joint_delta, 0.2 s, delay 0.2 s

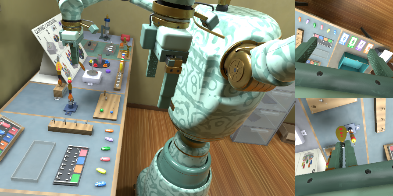R joints 116 23 -113 79 -95 96 -149, 542 -136 224, -7 1 -100, 17 99 0, 8. L joints 6 129 23 123 164 -101 70, 339 312 382, 0 0 -100, 0 100 0, 110. Torso joints 319. Base. Camera 456 663 578, -24 -81 -53, -97 18 16

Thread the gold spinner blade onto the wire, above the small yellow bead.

R467434497385506505454492 L500500500500501500500500 B500500500
